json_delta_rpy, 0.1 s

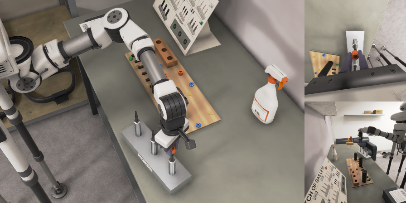R 592 -406 203, 0 1 -100, -91 -42 0, 19. Base. Camera 318 -953 1209, 23 58 -78, 91 -42 -4

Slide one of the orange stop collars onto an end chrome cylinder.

{"arm": {"position": {"x": 0.1, "y": 0.1, "z": -9.7}, "grip": 0.00}}
